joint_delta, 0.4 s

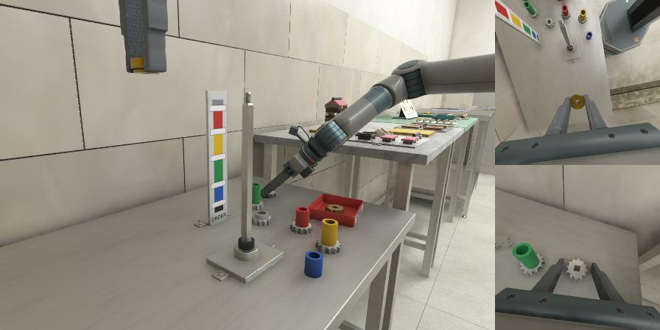R joints 91 39 -120 99 -147 47 89, 781 -235 22, 70 5 -71, 7 -100 0, 67. L joints 129 34 -125 73 123 -90 106, 681 323 354, 0 0 -100, -97 23 0, 33. Torso joints 582. Base. Camera 385 588 318, 49 -84 -23, -86 -50 1

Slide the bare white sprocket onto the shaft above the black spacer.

R499498494497495496506462 L499500500501499501501468 T501 B500500500
